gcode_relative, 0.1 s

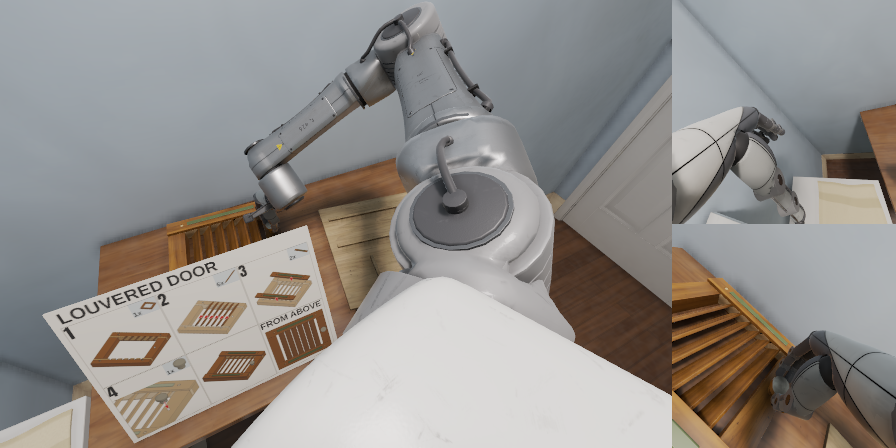R 554 -385 67, 0 1 -100, 93 -37 -1, 24, tips 15 30 134, 25 70 135, 7 70 135, -11 43 66. L 582 304 579, 0 0 -100, -100 0 0, 104, tips 9 10 133, 25 -112 135, 6 -113 135, -11 -113 131. Base. Head -54 50. Camera 100 -63 692, 38 -52 -77, -81 -59 0

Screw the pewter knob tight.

T1 G91 G1 X0.0 Y0.1 Z-0.3 A0.1 B0.1 C-10.6 S8.7
T1 M100 (ring) 0.0 1.0 -1.1
T2 G91 G1 X0.3 Y0.5 Z-0.2
